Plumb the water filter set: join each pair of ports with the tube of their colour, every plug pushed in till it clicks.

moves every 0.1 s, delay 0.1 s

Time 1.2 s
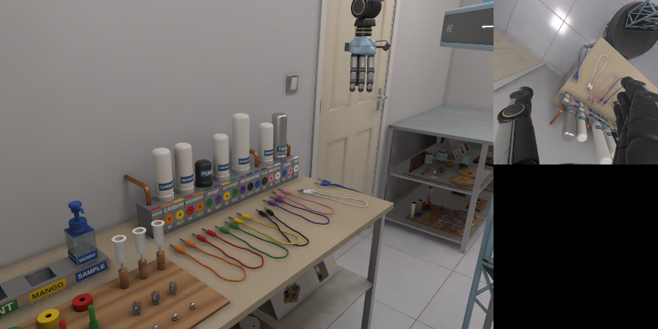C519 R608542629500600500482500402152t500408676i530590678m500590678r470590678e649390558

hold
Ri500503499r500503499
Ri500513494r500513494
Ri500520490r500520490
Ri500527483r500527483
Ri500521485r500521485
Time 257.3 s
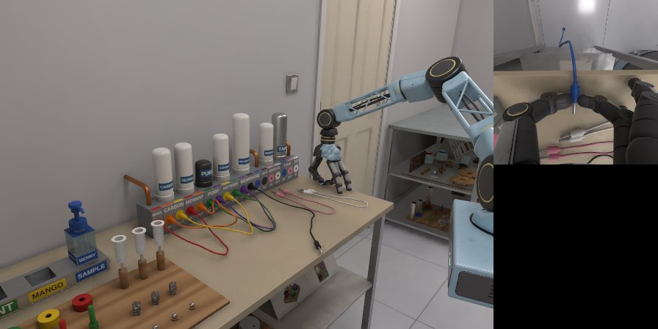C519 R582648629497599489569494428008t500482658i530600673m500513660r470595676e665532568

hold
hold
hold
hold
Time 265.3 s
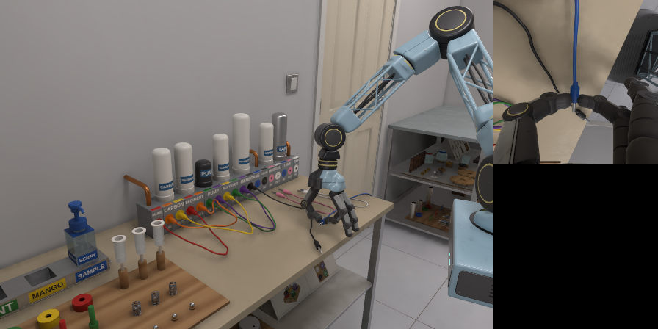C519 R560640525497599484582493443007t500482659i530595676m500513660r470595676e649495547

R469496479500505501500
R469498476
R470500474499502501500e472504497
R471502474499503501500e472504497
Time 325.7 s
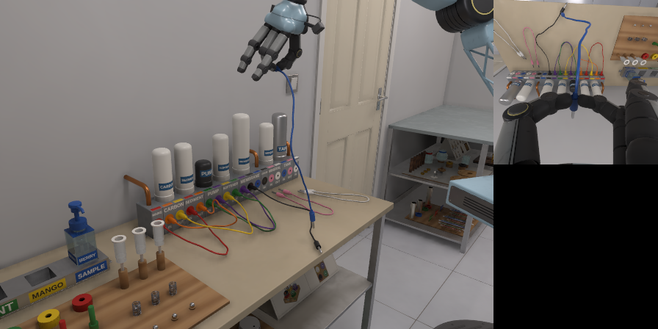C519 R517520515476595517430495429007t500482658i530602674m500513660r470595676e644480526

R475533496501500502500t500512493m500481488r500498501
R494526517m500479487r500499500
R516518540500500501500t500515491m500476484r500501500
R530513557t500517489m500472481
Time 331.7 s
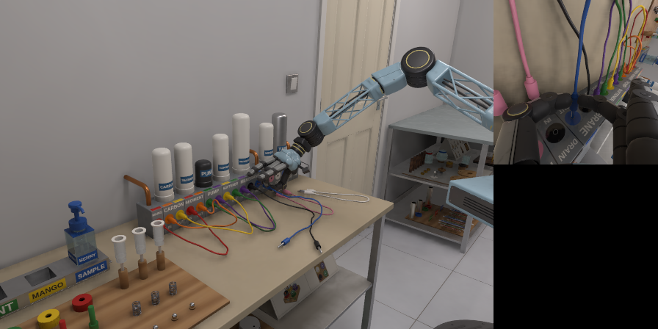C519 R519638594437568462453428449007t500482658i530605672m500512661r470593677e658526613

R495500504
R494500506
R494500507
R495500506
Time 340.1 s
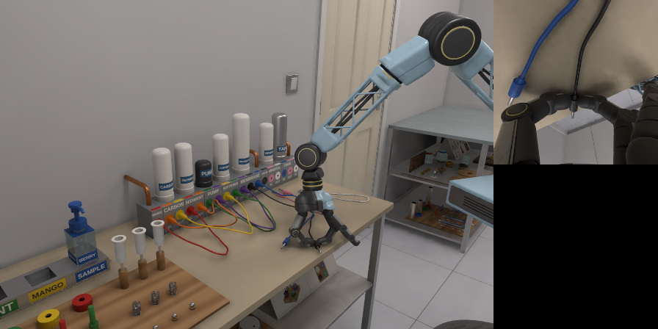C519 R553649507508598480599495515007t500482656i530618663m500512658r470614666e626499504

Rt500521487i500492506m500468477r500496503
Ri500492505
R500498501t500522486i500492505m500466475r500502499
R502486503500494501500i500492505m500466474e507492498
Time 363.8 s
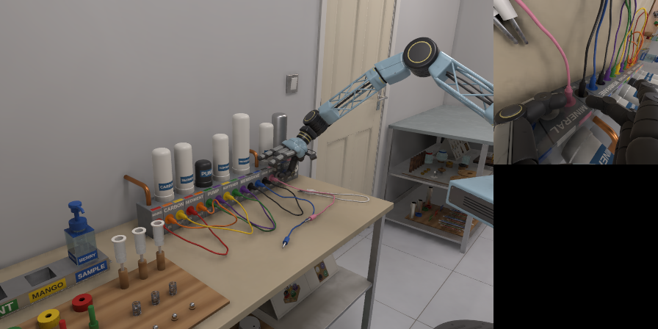C519 R531630615440570461454430446034t500471658i530612667m500529660r470612667e660514607

R525493487518488485500t500499500i500508494
R522508486520480484500m500499500r500505496e477478461
R522510491518466486500r500505496e477498480
R521509496515454489500i500501499r500505496e478514495
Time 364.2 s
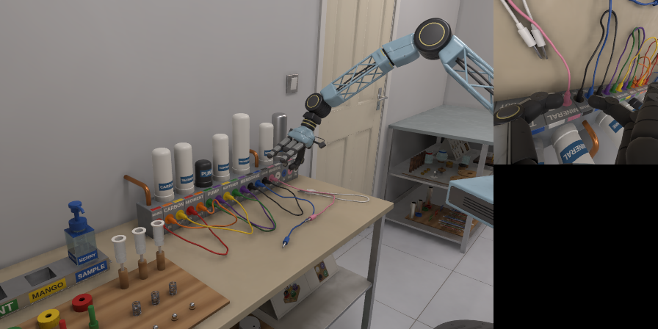C519 R541624610459586471455453424040t500468657i530624658m500531660r470619662e659500594

R519507499512447491500r500504496e480518500
R519502498511445493500e483515499
R519498498511445496500r500503497e487508496
R518500498511445498500r500503497
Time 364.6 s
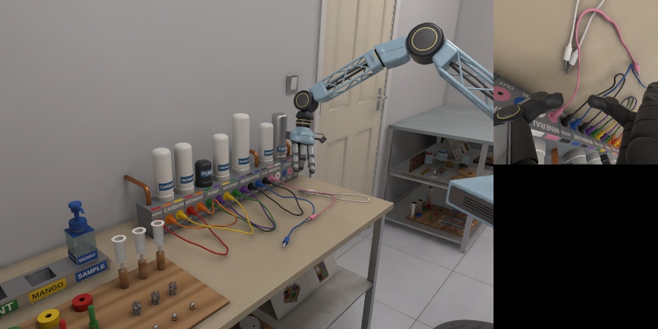C519 R551626609491595472515473405039t500468658i530624658m500530660r470621660e652505593

R518500499512445500500
R518503499511448502500
R518510499509453503500e512493504
R517516500507461503500r500503497e519501518
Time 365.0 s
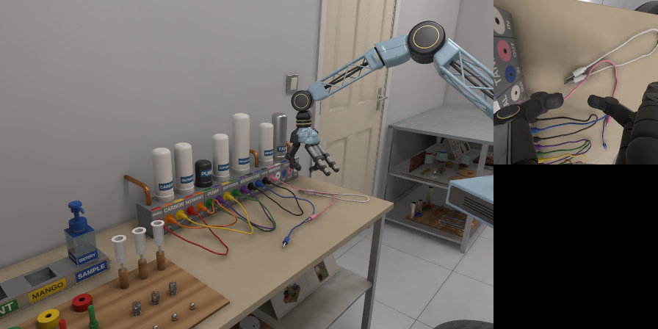C519 R558626609507599488580488441039t500468658i530623658m500530660r470620661e652503591

R514518500505472503500e518506522
R509515500503483502500e512506516
R504509498501493501500r500503497
hold
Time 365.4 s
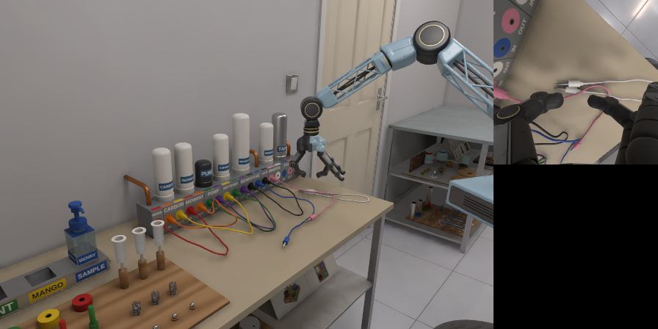C519 R564633609505600499598495480039t500468658i530623658m500530660r470619662e659504598

R500499500r500503497
Rr500507494
Rr500507494
Rr500505496
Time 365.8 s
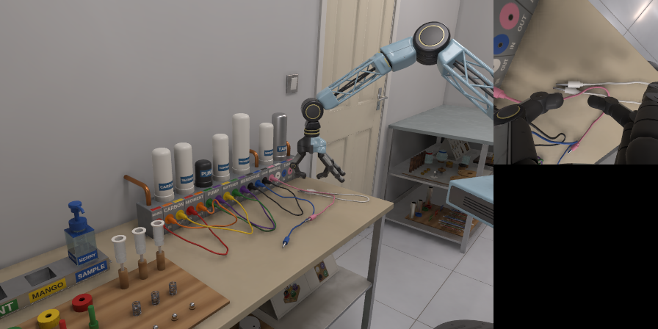C519 R564634609505600499598495481039t500468658i530623658m500530660r470619662e659504598

R500504501r500503497
R499510502500499500500
R499518502e497513509
R500523501e499519515
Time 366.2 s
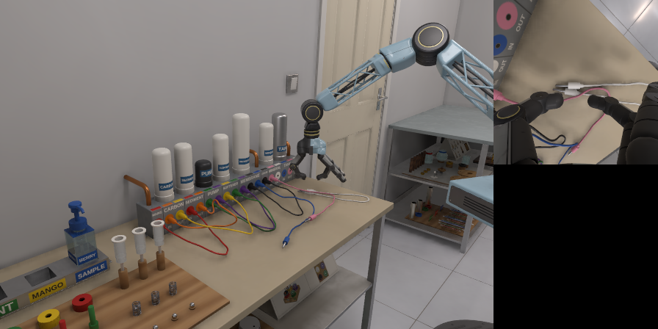C519 R564636609505600499598495482039t500468658i530623658m500530660r470624657e659506599

R500524500e498519514
R500521500t500501500m500499500e497514508
R500514499t500505500m500495500e496508503
R501509500e498504502
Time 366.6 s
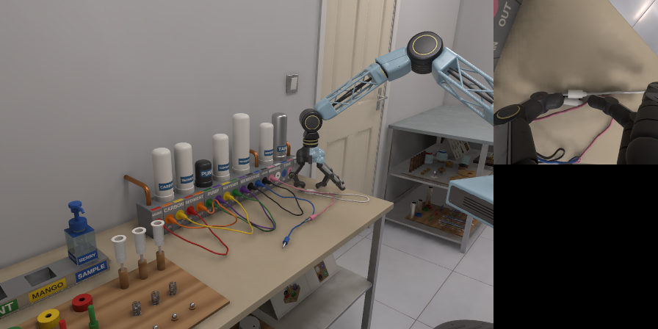C519 R564645610505600499598495482039t500468658i530623658m500530660r470625657e657513604

Rt500504500m500495500
R501503500m500495500
Rt500502501m500495500
R500502500t500502501m500496500
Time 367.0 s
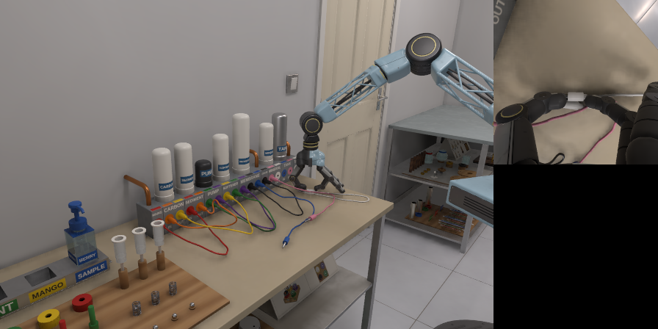C519 R564647610505600499598495482028t500473657i530623658m500524660r470625657e657514604

Rt500502501m500496501
Rt500503501m500501501
Rt500503501
Rt500504501
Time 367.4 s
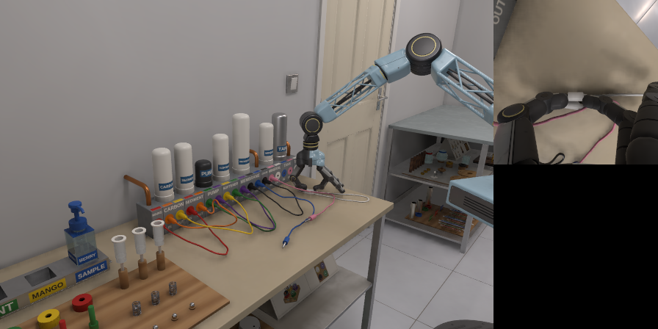C519 R564647610505600499598495482022t500476657i530623658m500521659r470625657e657514604

hold
R501503500t500500499i500501499m500497499r500499501
Rt500502498i500497502m500492497r500493506
Rt500504497i500493506m500488495
Rt500505498i500492507r500492506
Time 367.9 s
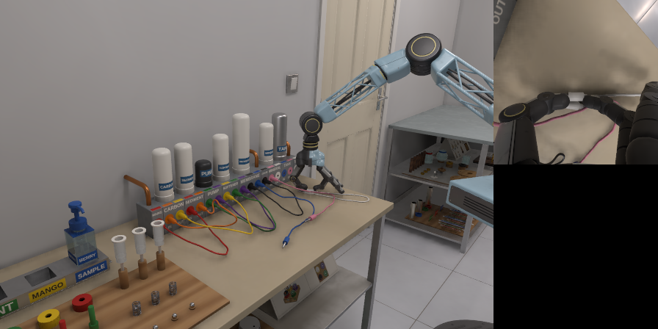C519 R564647610505600499598495482021t500478657i530619662m500522659r470621660e657514604

Ri500493505r500492506
Ri500494504r500492506
Ri500494504r500492505
Ri500493504r500492505
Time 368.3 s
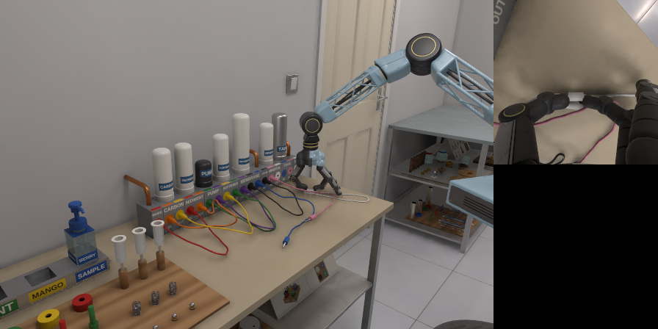C519 R564647610505600499598495482021t500477657i530610668m500522659r470612667e657514604

R504501506500504500500i500494504r500492505
R508500514500510500500i500495503r500492505
R511500522500515500500i500496502r500492504
R513500526500518499500t500505498i500498501m500491496
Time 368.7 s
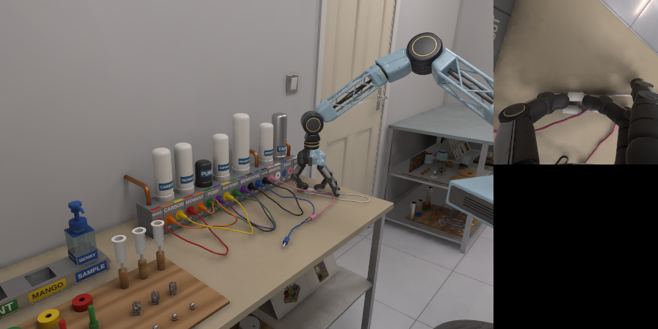C519 R566647613505600499596495473020t500477657i530603673m500521659r470602673e658513605

R512500524500517499500t500502499i500501499m500496498r500501500
R510500520500514500500t500499500i500503499m500501500r500505497
R506500512500508500500
R502501504500503500500
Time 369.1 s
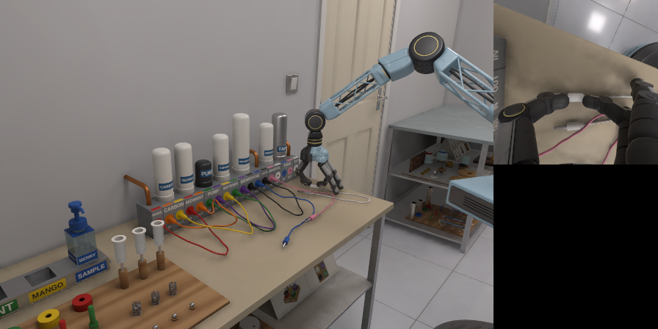C519 R570647623505600498588495452021t500477657i530605672m500521659r470602673e661513607

R500501500t500497500i500503498m500503500r500505497
Rt500495500i500505496m500505500r500507496
Rt500491501i500505496m500510501r500512493
Rt500491502i500514490r500514491
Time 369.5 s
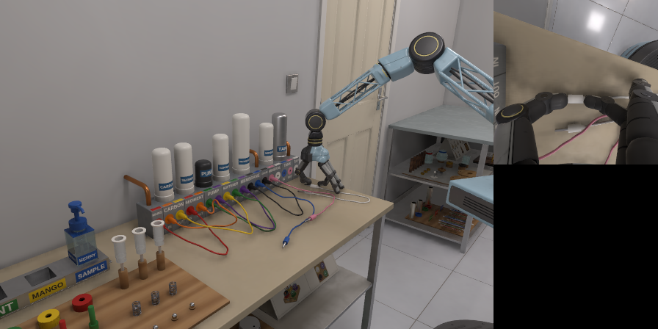C519 R571647623505600497587495451028t500474657i530606672m500525659r470608669e662513607

Rt500492502i500514490m500505501r500512491
R500500500t500494501m500501500r500508494
Ri500505496r500504496
Ri500505496r500504496
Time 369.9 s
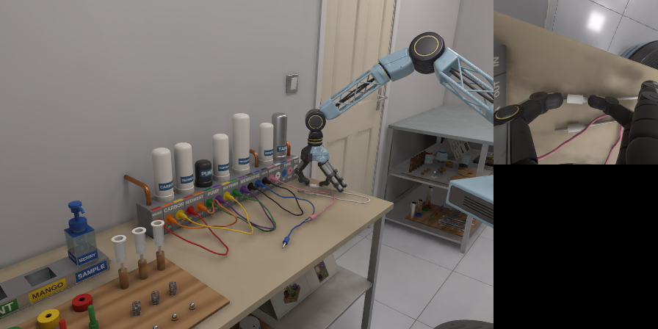C519 R571647623505600497587495451041t500466658i530618663m500531660r470621660e662513607

Ri500505495
Rt500500501i500505495
Ri500505496
Rt500501500i500505496
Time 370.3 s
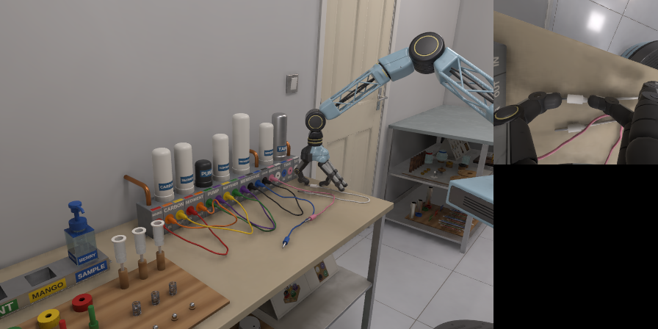C519 R571647623505600497587495451042t500465658i530620661m500531660r470624657e662513607

Rt500501500i500505496m500500501
Rt500502500i500501499
hold
Rt500502500
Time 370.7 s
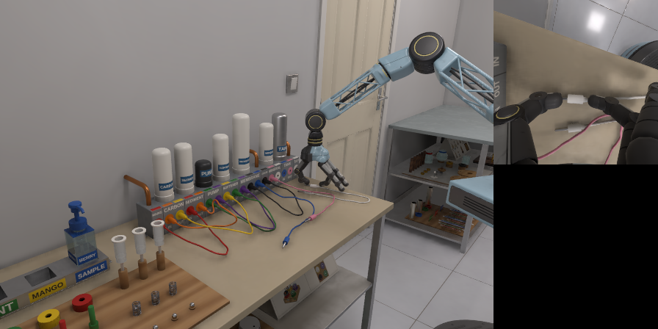C519 R571647623505600498587495451041t500466658i530624657m500531660r470624657e662513607

hold
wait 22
R500498500
R501486499
R502471498500501500500
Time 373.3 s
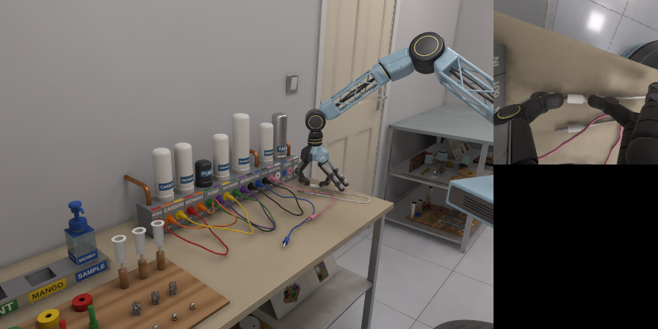C519 R571647623505600497587495451040t500468658i530624657m500531660r470624657e662513607

R505453496500506501500
R507448494498514501500t500502500m500498500
R505469496497529503500t500505500m500494500
R501499499495544504500
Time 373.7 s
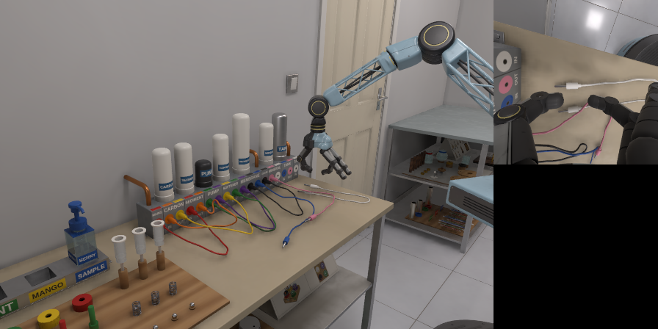C519 R572630621503600497582496443039t500468658i530624657m500530660r470624657e668502602

R498510501495551505500t500504500m500495500
R497503502496552507500t500503500
R498494501498550508500t500500499m500496498
R500493500499548507500t500507496i500497503m500486493r500495504
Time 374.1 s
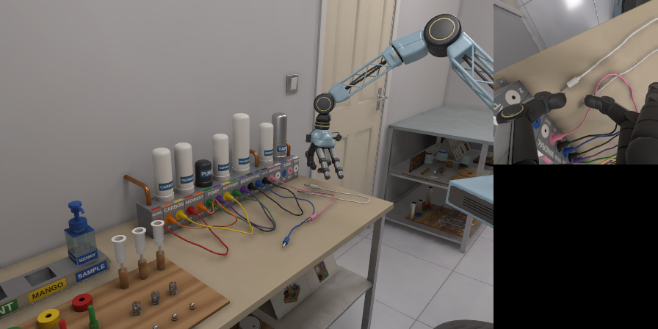C519 R571630621491599493527495404028t500473658i530624657m500524660r470624657e670497598

R501495498500543506500t500501500i500500499m500500501r500501500
R501500497501535505500i500501499m500504502
R501504499502524503500
R501504500501511501500
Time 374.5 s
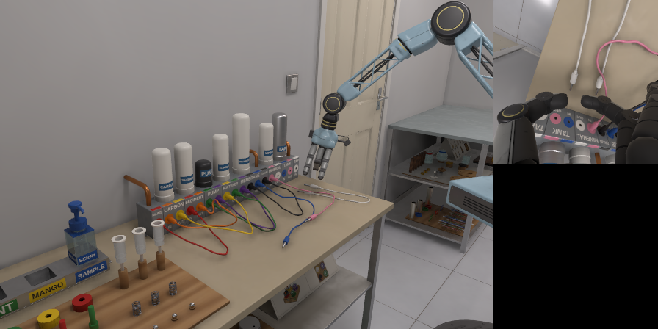C519 R571628621480598502465494407022t500475657i530623658m500520659r470624657e669488587

hold
R501500500500500500500
hold
hold
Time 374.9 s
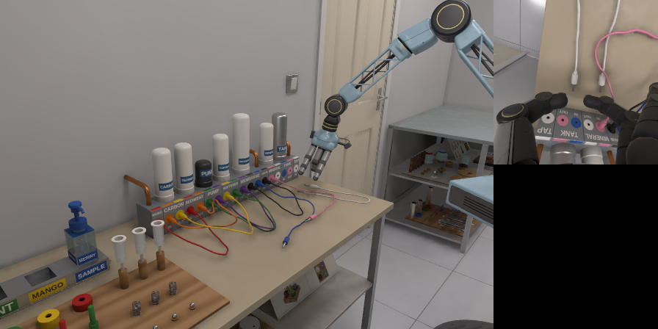C519 R571629621479598505455495411025t500474658i530625657m500523660r470625657e667486584

R500508500
R499518500500501500500
R499530500
R499536500
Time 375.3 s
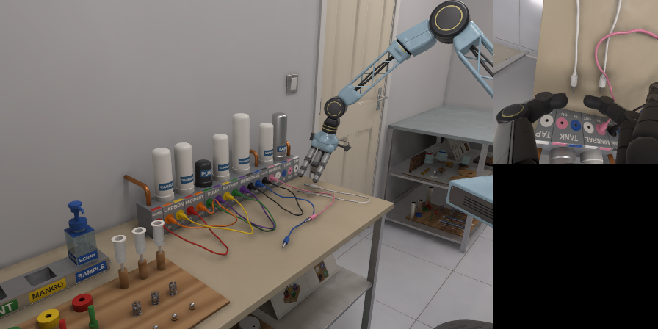C519 R571633621479598505455495411025t500474658i530625657m500523660r470625656e665488585

R500536499e483517506
R500530499t500503500m500499500
R500520499t500506500m500495500
R501511501
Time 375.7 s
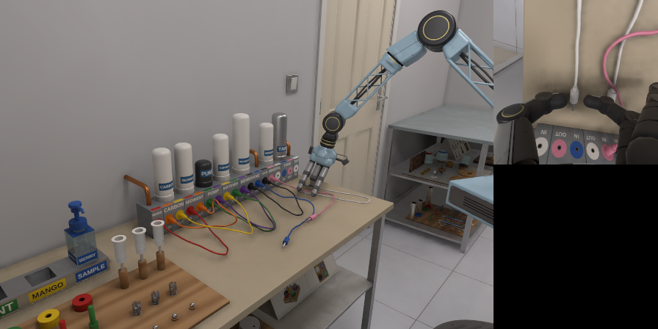C519 R571647621479598505454495411025t500475658i530625657m500523660r470625657e659495588

R500505500t500504500m500495500
R500503499m500495500
Rt500502500m500495500
Rt500502501m500499500
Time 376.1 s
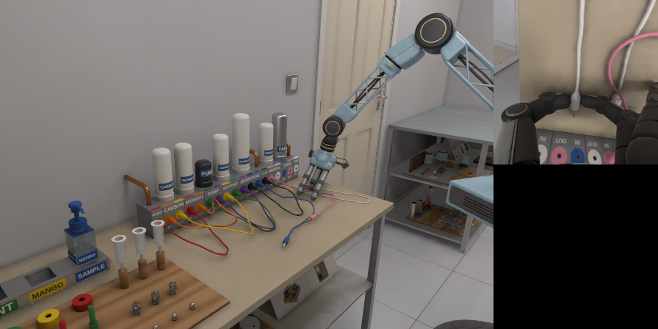C519 R571649621479598505454495411013t500480657i530625657m500517660r470625657e658497589

R499502498t500502499i500498501m500494497r500498502
R500503499t500511494i500494505m500480488r500494505
Rt500518488i500493506m500469477r500493506
Rt500520488i500492506m500467475r500492506
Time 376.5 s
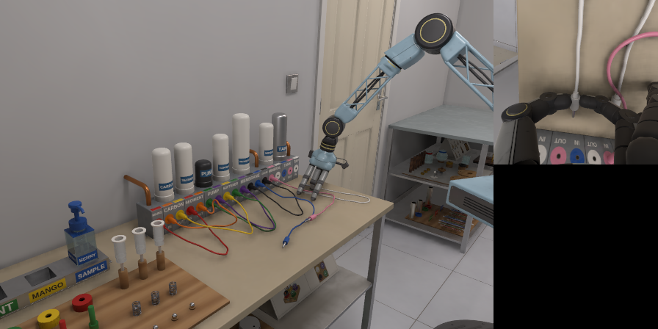C519 R571650621479598505455495411009t500482656i530622659m500514659r470623659e657497589

Rt500521487i500492506m500467475r500492506
Ri500492506m500467476r500492506
Rt500522487i500492506m500466475r500492505
Rr500492505
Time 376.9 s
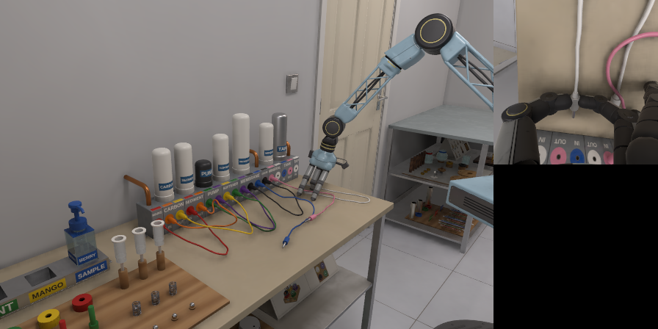C519 R571650621479598505454494411007t500482656i530619661m500513658r470613666e658497589

Ri500492506r500492505
Rt500522486m500465474r500492505
Rr500492505
hold
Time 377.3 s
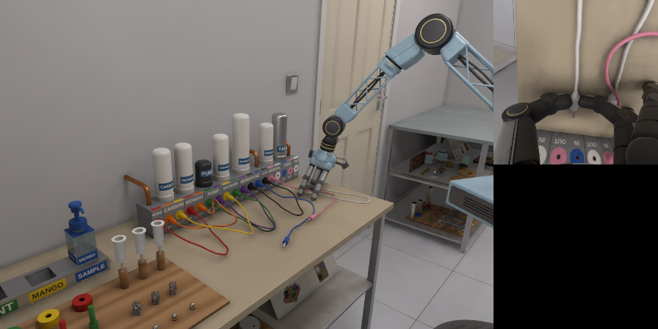C519 R571650621479598504455494411007t500483656i530618662m500513659r470604672e658497590

hold
Rt500523486i500492506r500498501
R501502501
R501488500
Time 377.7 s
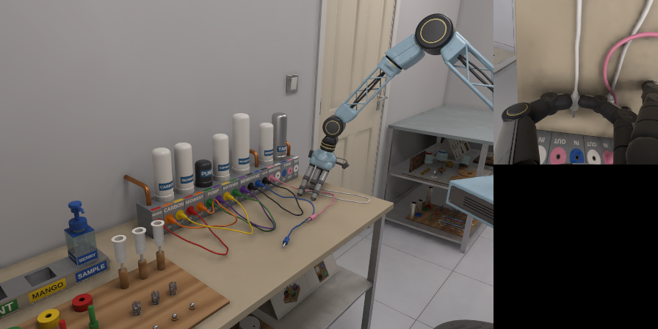C519 R571650621479598504455493411007t500483656i530617663m500513659r470601674e659497590

R502469499
R505446497i500492505r500498501
R509432493501501500500t500520488i500492505m500468478r500497501
R520436485500504500500t500517490i500492505m500472482r500496502
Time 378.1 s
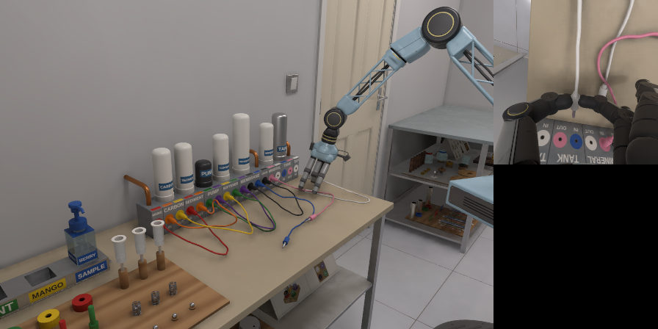C519 R572638620479598505455495411007t500483657i530609669m500513659r470599675e664490586

R533450474500506499500i500492505m500472481r500497501
R539457469500506499500t500520488m500468477r500498501
R537453470500505499500t500522486i500497501m500465474
R534448474499505499500t500523485i500500499m500464472r500499500
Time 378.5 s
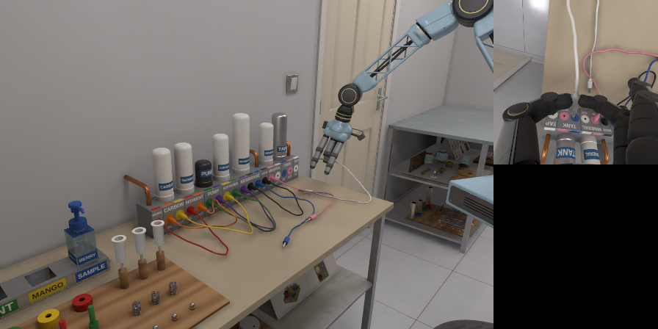C519 R583615611479598507449495414007t500483657i530600675m500513660r470595676e679473571

R532447476499505499500i500500499
R530447477499504499500i500497501
R528445478499504500500
R527444479499504500500
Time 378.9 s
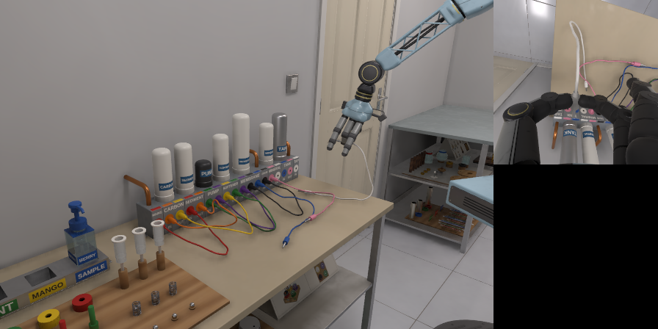C519 R597593601479597509443495418007t500483657i530598675m500513660r470594677e696460551

R526443480500505500500
R523441482501505500500
R521438483501505501500
R519433484501505502500
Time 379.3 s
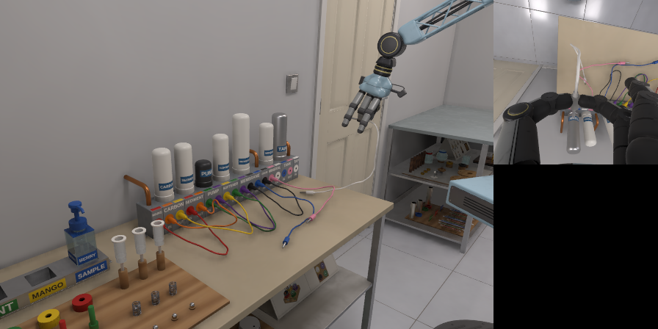C519 R608569593479597511437495422007t500483657i530596676m500513660r470594677e711454528

R519428485502505503500
R517427486502505502500
R513431488502505502500
R504441493
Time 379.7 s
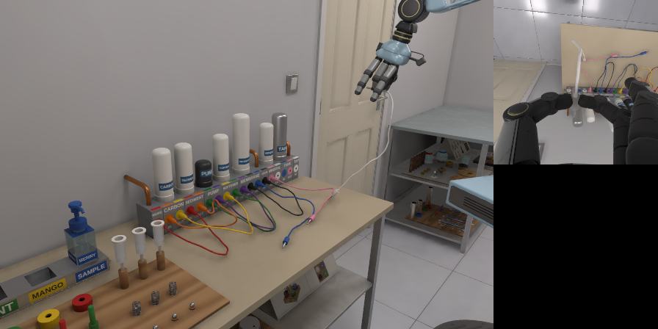C519 R615540586475596516432495427007t500483657i530596676m500513660r470594677e723453506

R497453497501502500500
R491476500
R487499501500500500500
R483521503
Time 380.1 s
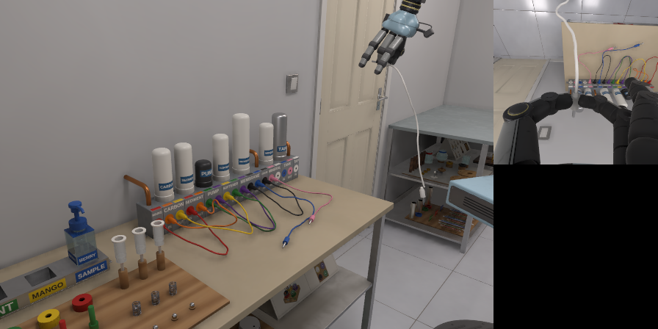C519 R615521584475595519430495429007t500483657i530596676m500513660r470594677e725454502

R478534506499500501500
R466536511498500501500
R454532516497500502500
R447527519497499503500
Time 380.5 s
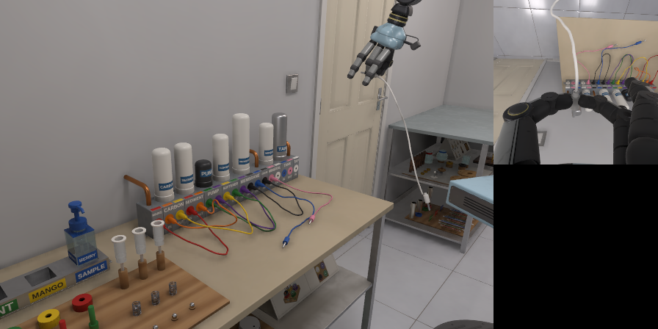C519 R605532586474595517430494429007t500483657i530596676m500513660r470594677e719453512

R447524519496499504500
R449527518495499505500
R450537519494500506500
R453546518492500507500
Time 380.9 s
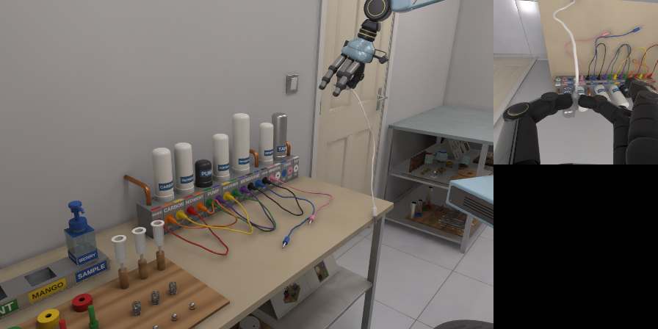C519 R583544594470595511431487429007t500483657i530596676m500513660r470594677e705455536

R458553515490499509500
R465559514489499510500
R472564512489499510500
R479566510488498510500
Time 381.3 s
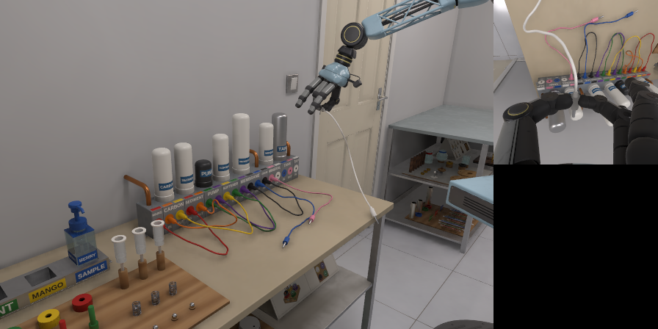C519 R565566600461592498433470432007t500483657i530596676m500513660r470594677e692463558

R486566508487498511500e488529554
R489565507487499511500e486531548
R490566506488499511500e482535546
R489566510489499510500e480541547
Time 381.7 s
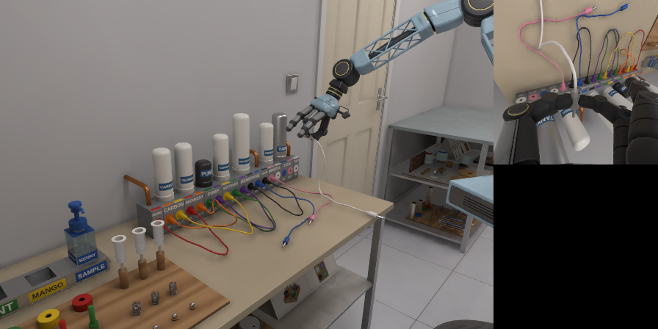C519 R557593603449584481440450438007t500483657i530596676m500513660r470594677e684475580

R487565514490499508500e476545545
R484561515491499507500e474549541
R481556517493499506500e478551539
R480549520495499506500e483552538
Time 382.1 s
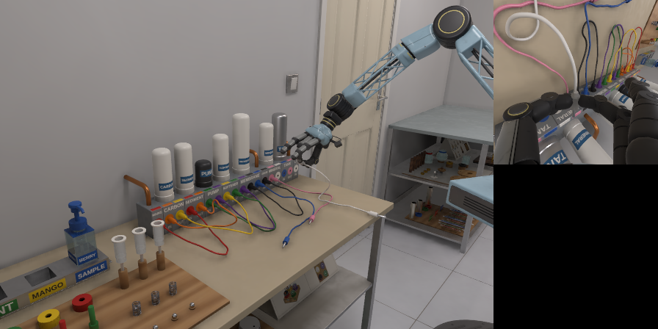C519 R551620607441574468448435445007t500483657i530596676m500513660r470594677e674494598

R482538519497500504500e488544530
R485527516498500503500e491534520
R491514509
Rt500522485i500498501m500465473
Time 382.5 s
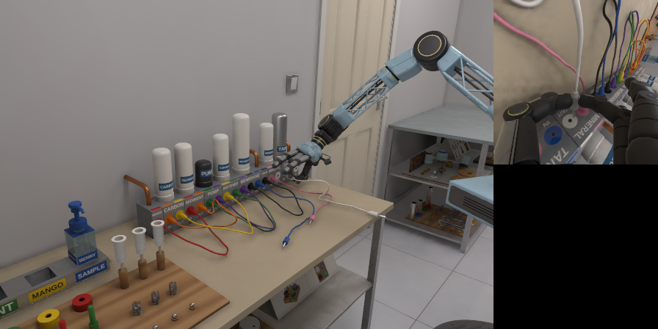C519 R543637614438569462452429449007t500483657i530596676m500513660r470594677e667513610

Rt500520487m500468477r500499500
Rt500517490i500494502m500472482r500495502
Rt500514492i500493503m500477486r500493503
R499499502t500511494i500496502m500481489r500496502
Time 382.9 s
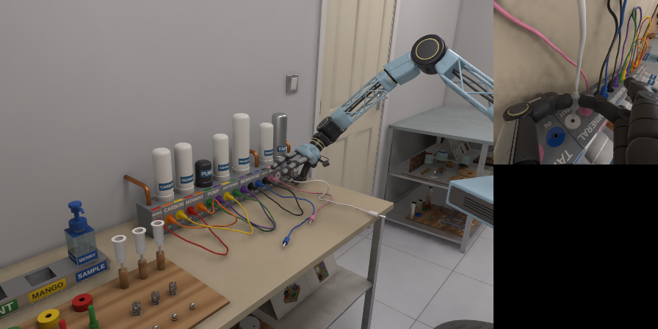C519 R543638615437568463453428449007t500483657i530593677m500513660r470592677e667514611

R497498505i500501500r500501500
R495499507i500503498r500504498
R495500505
R496500503i500503499r500503498
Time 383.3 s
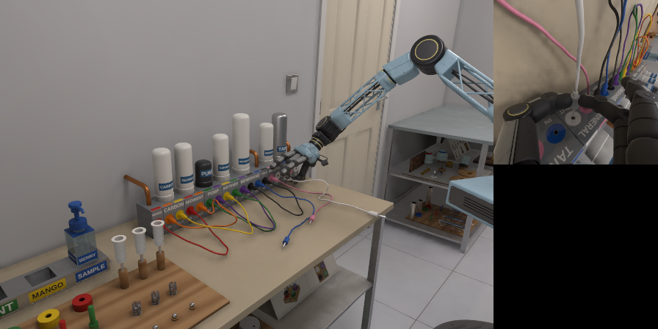C519 R541638617437568463453428449007t500482658i530591678m500513660r470591678e666515611

R496500503
R495500504
R495500505
R494500506
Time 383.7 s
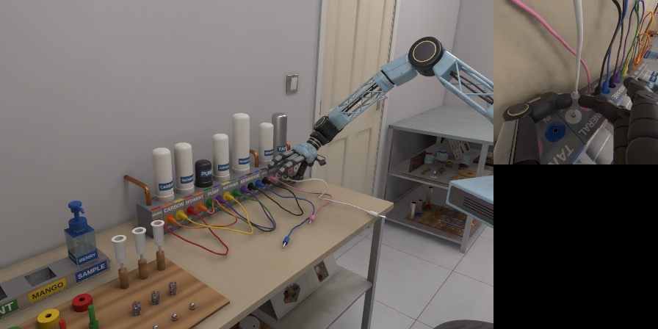C519 R539638618437568463453428449007t500482658i530594677m500513660r470593676e665516611

R494500506
R494500506t500513493i500501499m500480488r500501500
R495500505t500515491m500476485
R497500503t500517489m500472481
